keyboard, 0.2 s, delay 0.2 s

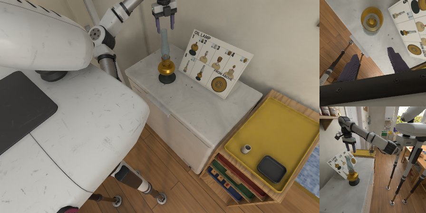R -8 413 785, 0 100 -1, 93 0 36, 64. Base. Camera 818, -8 82 57, 100 9 0

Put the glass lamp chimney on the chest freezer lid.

> a2 w5 q1
